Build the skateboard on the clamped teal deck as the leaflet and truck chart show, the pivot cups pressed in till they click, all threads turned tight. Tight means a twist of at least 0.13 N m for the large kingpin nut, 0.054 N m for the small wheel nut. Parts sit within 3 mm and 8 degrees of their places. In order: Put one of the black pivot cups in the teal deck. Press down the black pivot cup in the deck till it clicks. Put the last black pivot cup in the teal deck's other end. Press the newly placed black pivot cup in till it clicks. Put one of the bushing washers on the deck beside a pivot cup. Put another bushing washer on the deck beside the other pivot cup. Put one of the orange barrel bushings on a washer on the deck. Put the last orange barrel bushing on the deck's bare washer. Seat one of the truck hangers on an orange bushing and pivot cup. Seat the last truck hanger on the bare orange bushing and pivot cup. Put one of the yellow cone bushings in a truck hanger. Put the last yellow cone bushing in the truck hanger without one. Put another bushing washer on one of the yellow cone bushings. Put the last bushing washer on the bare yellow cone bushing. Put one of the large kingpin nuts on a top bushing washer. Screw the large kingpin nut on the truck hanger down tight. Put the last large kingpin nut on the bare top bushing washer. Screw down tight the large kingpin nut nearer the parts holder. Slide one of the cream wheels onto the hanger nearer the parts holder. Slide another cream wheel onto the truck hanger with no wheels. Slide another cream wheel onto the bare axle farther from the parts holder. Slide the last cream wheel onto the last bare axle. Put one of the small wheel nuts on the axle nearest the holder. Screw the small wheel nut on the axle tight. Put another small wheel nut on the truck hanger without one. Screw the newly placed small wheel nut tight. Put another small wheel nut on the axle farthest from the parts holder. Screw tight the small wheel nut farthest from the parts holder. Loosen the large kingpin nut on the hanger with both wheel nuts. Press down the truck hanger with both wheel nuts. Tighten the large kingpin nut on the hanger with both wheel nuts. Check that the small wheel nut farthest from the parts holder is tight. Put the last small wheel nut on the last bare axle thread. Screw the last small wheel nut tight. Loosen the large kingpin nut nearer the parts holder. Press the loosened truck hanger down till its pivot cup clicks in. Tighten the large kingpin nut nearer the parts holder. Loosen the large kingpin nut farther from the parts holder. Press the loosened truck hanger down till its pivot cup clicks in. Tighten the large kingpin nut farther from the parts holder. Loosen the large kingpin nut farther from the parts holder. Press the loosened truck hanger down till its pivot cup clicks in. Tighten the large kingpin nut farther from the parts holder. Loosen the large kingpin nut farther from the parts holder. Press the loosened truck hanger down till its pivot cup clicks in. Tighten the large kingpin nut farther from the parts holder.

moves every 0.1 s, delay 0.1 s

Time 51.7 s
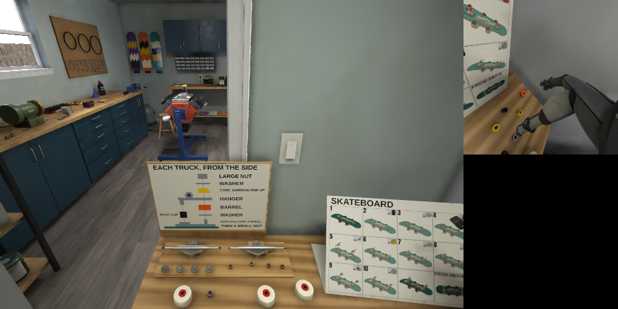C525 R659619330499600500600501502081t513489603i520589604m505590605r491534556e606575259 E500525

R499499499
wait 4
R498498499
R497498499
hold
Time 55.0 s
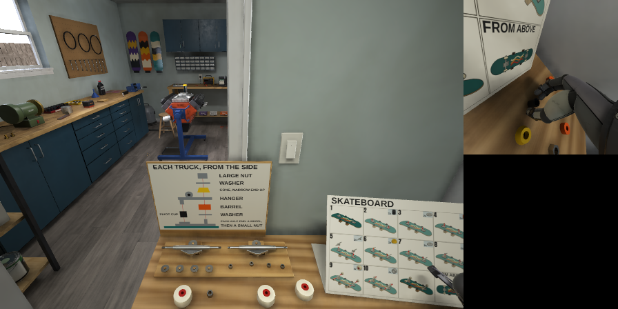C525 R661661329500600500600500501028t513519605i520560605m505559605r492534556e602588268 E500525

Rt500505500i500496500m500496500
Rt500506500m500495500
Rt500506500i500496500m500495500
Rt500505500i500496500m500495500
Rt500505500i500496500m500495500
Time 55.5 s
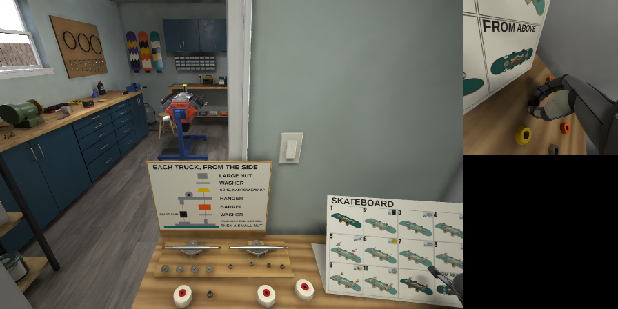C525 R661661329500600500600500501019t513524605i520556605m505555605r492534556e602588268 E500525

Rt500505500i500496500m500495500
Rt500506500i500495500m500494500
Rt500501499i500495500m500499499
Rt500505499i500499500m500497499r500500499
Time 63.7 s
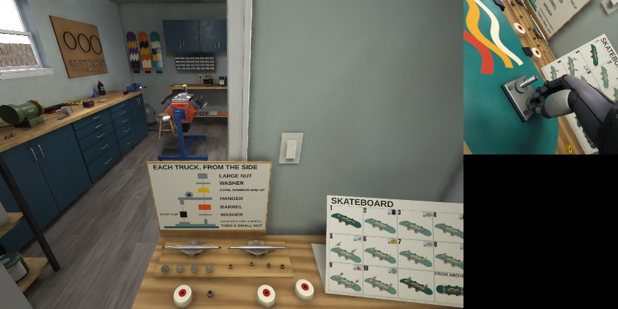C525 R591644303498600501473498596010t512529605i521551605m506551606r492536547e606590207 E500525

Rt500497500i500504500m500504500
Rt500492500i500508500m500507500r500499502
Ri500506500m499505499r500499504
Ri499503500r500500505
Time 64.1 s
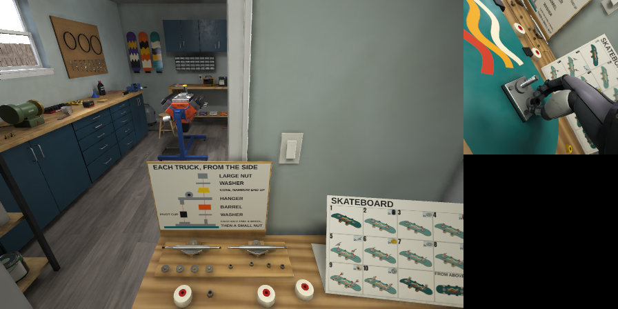C525 R591644303498600501473498596021t512524605i521556605m506557606r492535547e606590208 E500525

Rr500499505
Rr500499505
R499498500m500499500
R499495500
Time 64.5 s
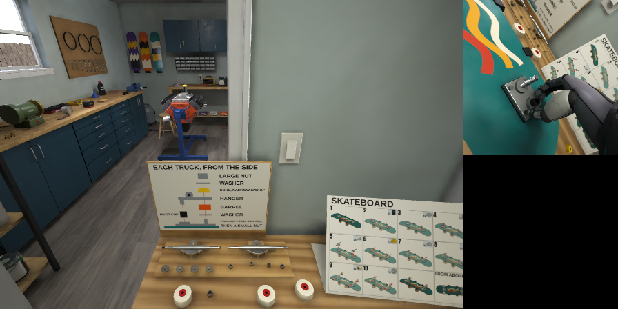C525 R591644303498600501473498596026t512520605i520558605m505559605r492534554e606590208 E500525

R499491500r500500501
R499488500
R498489500
hold
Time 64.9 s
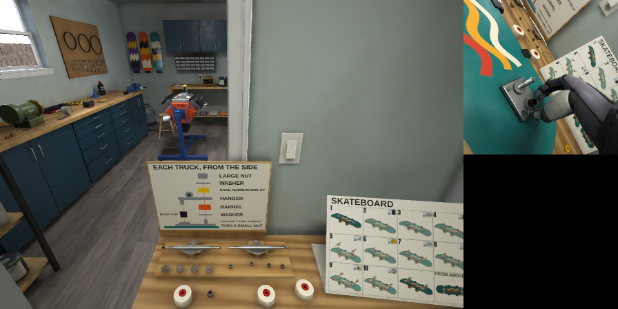C525 R591641303499600501473498596025t512520605i520558605m505558605r492534555e606590207 E500525

R499496501
hold
hold
hold
R499500500t501506499i500496500m500496500
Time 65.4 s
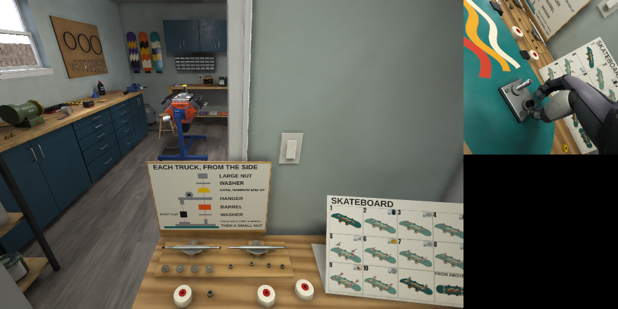C525 R591640303498600501473498596025t512520605i520558605m505558605r492534555e606590207 E500525

hold
Rt500506500i500496500m500495500
Rt500504500i500495500m500495500
Rt500503500m500495500
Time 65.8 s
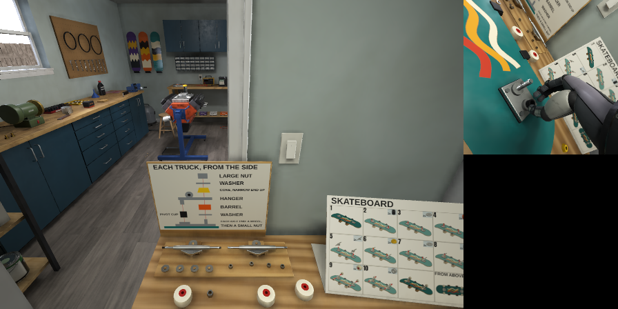C525 R591640303498600501473498596016t513526604i520554605m505553605r492534555e606590207 E500525

Rt500504500i500495500m500495500
Rt500504500i500495500m500495500
Rt500504500i500495500m500495500
Rt500504500i500495500m500495500
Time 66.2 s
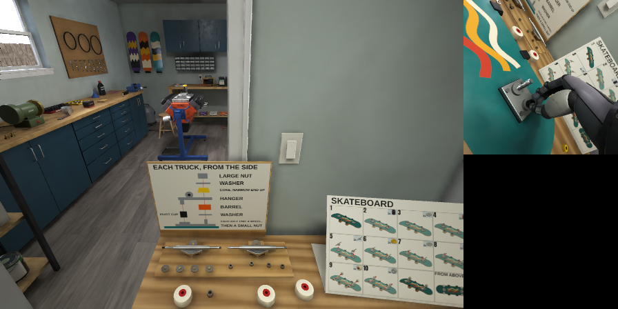C525 R591640303498600501473498596006t513530604i520548605m505547605r492534555e605590207 E500525

Rt500504500i500495500m500495500
Rt500504500i500495500
R499502501t500505500
R499505501t500505499i499497499m500497499
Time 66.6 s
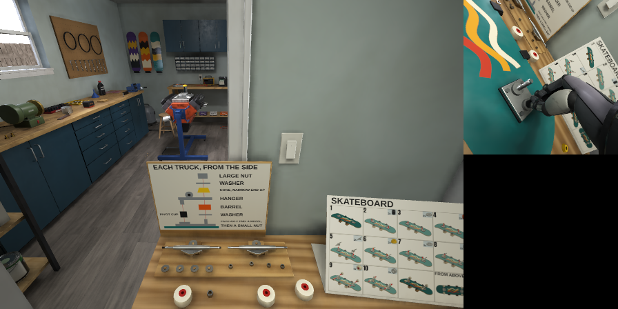C525 R591640303498600501473498596000t513534605i520543606m505542605r492534555e605590207 E500525

R499508501t501511496i498494497m499494497r500500498
R499508500t500508497i499496498m500496498
R499508500t500504498i500498499m500498499r500500497
R499509500t501510496i499495498m500495498
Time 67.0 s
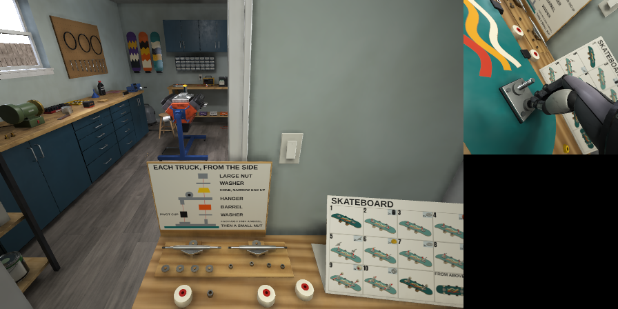C525 R591642303499600502473498596000t513535605i520541605m505540604r492534553e606590208 E500525

R500509500t502517493i498492497m499493497r500500498
Rt502518493m499492497r500500498
R500504499r500500498
R499499499r500500498
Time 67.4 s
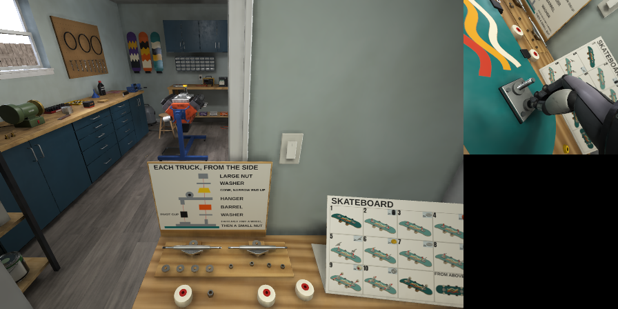C525 R591642304499600502473497596000t513535605i520540605m505538604r492534551e606590208 E500525

R499491499r500500498
R498485499r500501498
R498484500t500507498i498497499m499500499
Rr500501500
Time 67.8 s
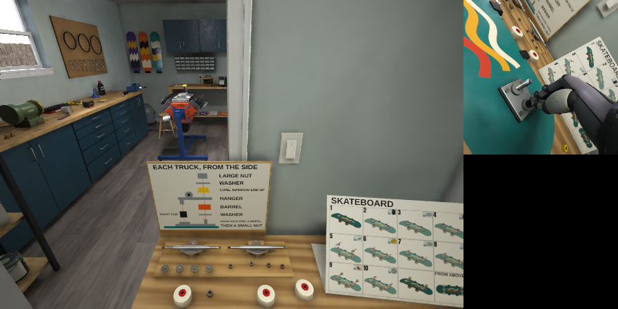C525 R590639303498600501473498596000t514537604i521541605m505538605r492535549e605590207 E500525

Ri498497499r500500501
Rr500500502
hold
Rr500500502
Rt500506498
Rt500503499i499498499m501500500
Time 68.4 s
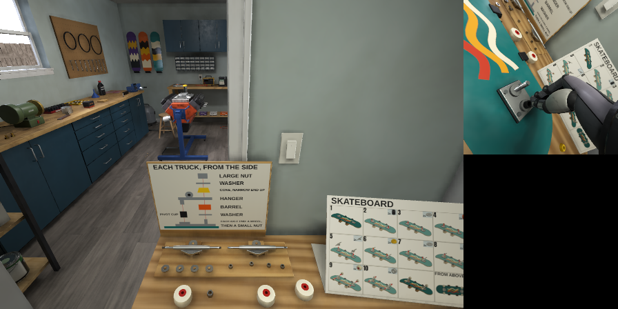C525 R591638303498600501473498596000t513537605i520542606m504540605r492535551e605590207 E500525

Rt500501499i500499499m501501500r500499501
Rr500499502
Rt500502499r500499502
R499491501t500500499i501503501m500502501r500500502
R499479501t499493500i501510502m500509501r500500502
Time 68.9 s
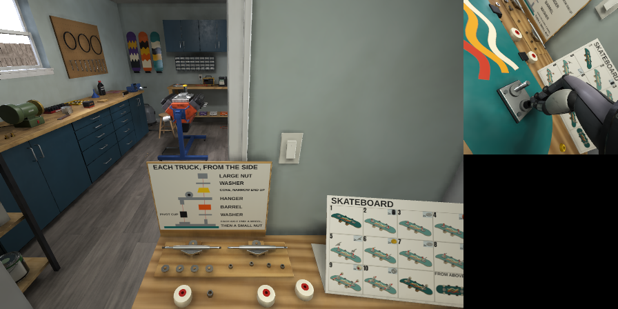C525 R591638303498600501473498596000t513534605i520540605m505541605r492534553e605590207 E500525

R501474501500501500500t499486500i501517501m500513501r500500502
R505479500500502500500t500485500i500517500m500517500r500500502
R514490500500505500500t501490500i500513499m500512500
R524501501500508500500i499507499
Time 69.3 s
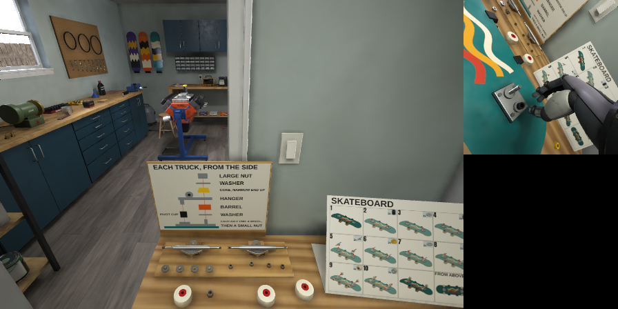C525 R592631303498600501475498597021t512522605i520555606m505556605r492534555e605590207 E500525

R537510502499511499500
R548516503499515499500t500499500
R556519503499517499500
R560521503500519500500
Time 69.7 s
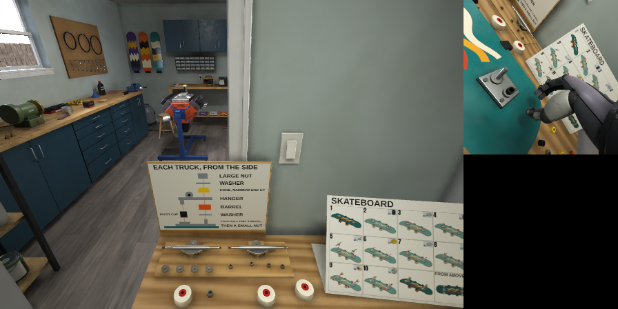C525 R604634304499600501488499599028t513519604i520559606m505560606r492534556e605590207 E500525

R561521502500519499500
R561521502500519499500
R558520503499518499500
R553518503499516499500
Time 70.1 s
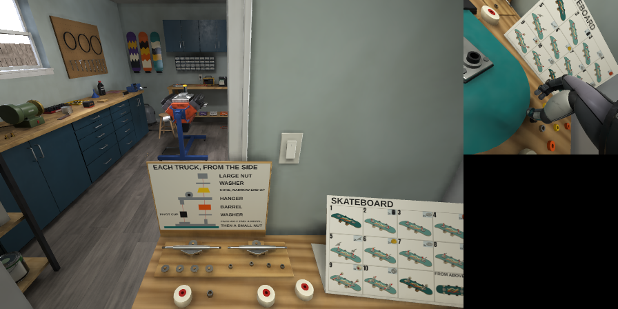C525 R625641305499600501509499600028t513519604i520560606m505560606r492534556e606590209 E500525

R542519502500513499500
R529522501500509499500
R516520500
hold
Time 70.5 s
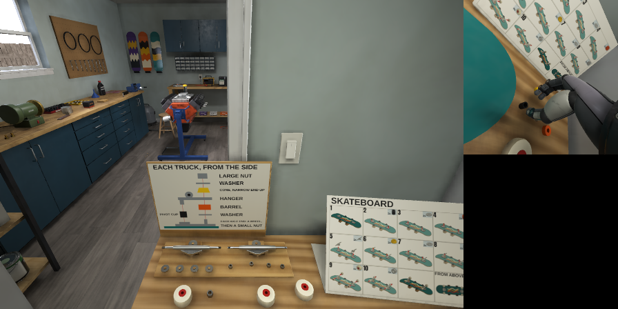C525 R638648305499600500523500597028t513519604i520560606m505560606r492534556e608589214 E500525

R502505500500501499500
hold
hold
hold
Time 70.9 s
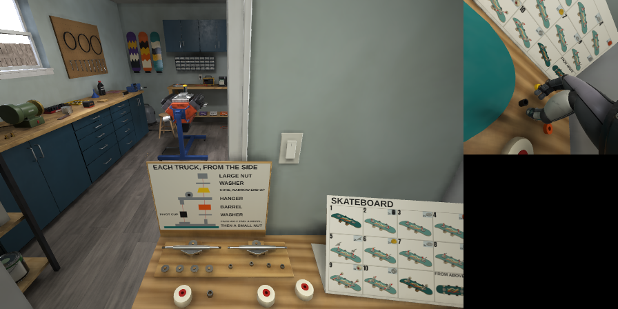C525 R640650305500600500525500597028t513519604i520560606m505560606r492534556e608589215 E500525

R499508504
R499517507
R500522508
R500522507e503504514
R500519504
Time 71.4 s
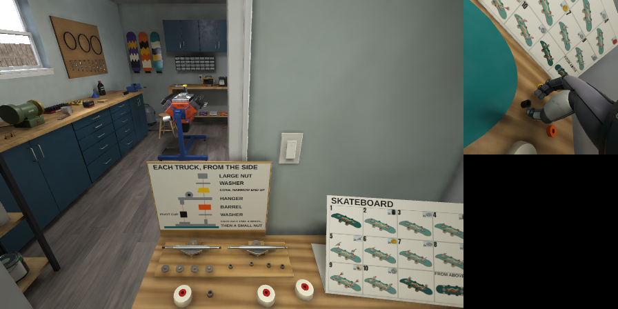C525 R640655307500600500525500597028t513519604i520560606m505560606r492534556e609589218 E500525

R499517502
R499511501500500500500
R499506500
hold
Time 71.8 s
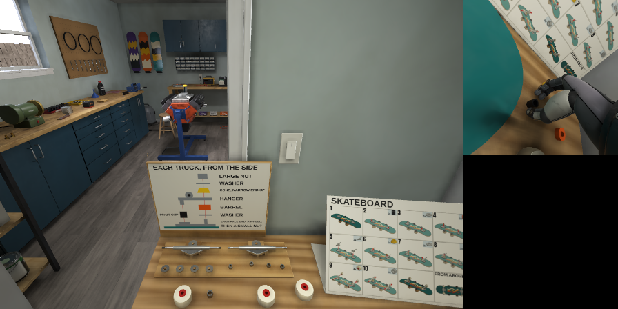C525 R640661308500600500524500597028t513519604i520560606m505560606r492534556e609590221 E500525

hold
hold
Rt500505500i500494500m500494500
hold
Rt500505500i500494500m500494500
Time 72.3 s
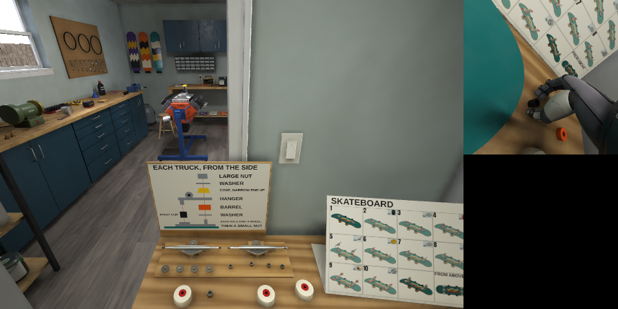C525 R640662308500600500524500597027t513520605i520559606m505559606r492534556e610590221 E500525

Rt500504500i500494500m500494500
Rt500504500i500494500m500494500
Rt500504500i500494500m500494500
Rt500505500i500493500m500494500
